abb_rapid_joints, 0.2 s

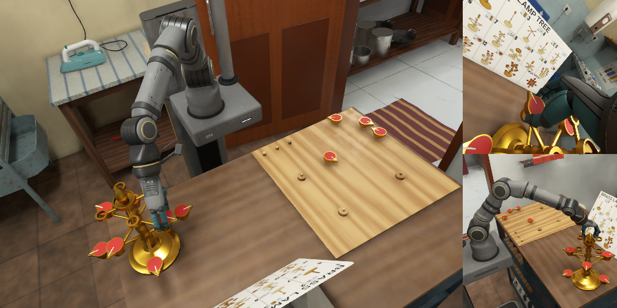R joints 22 31 -19 82 32 36 -36, 536 -293 211, 0 0 -100, 94 -35 0, 35, tips 13 15 104, 18 63 105, 3 63 106. Torso joints 591. Base. Camera 1012 -267 830, -66 24 -71, 44 89 -12
MoveAbsJ [22.2,30.5,-18.5,82.4,32.4,35.7,-35.9], vmax, fine, tool0;
g_MoveTo 35.4;
Set_thumb [13.2,15.1,104.5];
Set_index [17.9,62.9,105.2];
Set_middle [3.1,63.4,105.5];
Set_torso [591.1];
Set_base [0.0,0.0,0.0];

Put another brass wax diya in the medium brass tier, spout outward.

MoveAbsJ [23.8,30.9,-18.0,82.3,33.2,35.8,-37.8], vmax, fine, tool0;
g_MoveTo 20.5;
Set_thumb [14.4,29.2,101.6];
Set_index [17.0,54.6,104.2];
Set_middle [3.4,58.0,104.3];
Set_base [0.0,0.1,0.0];
